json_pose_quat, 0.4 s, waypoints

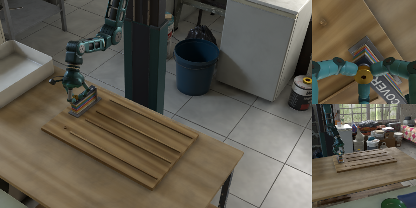R 540 6 103, -1 1 -100, -96 -29 1, 22, tips 0 -20 136, 17 10 136, -17 10 136. Base. Camera 1698 1014 1326, -69 -35 -64, -48 88 3
{"arm": {"position": [0.540, 0.006, 0.103], "rotation": [0.001, -0.805, 0.594, 0.005], "gripper": 0.022, "thumb": [0.000, -0.020, 0.136], "index": [0.017, 0.010, 0.136], "middle": [-0.017, 0.010, 0.136]}, "base": [0.000, 0.000, 0.000]}

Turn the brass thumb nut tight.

{"arm": {"position": [0.539, 0.005, 0.102], "rotation": [-0.001, -0.883, 0.470, 0.004], "gripper": 0.027, "thumb": [0.000, -0.023, 0.136], "index": [0.018, 0.010, 0.136], "middle": [-0.019, 0.011, 0.136]}}
